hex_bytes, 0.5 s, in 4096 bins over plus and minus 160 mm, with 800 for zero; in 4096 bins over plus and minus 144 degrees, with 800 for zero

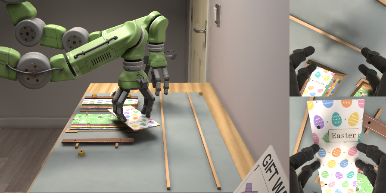R -39 413 1128, 0 100 0, -89 0 -45, 68, tips 18 -41 147, 18 43 147, -18 43 147, -18 -44 147. L 39 406 1404, 0 100 0, 40 0 -92, 86, tips 18 51 147, 18 -51 147, -18 -51 147, -18 51 147. Base. Camera 1289, 0 30 95, 100 1 0

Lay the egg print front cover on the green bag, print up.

46094381E7FE80155594B800800800800800800800800800800800800800800800800800800519800800800800800800800800800800800800800800800
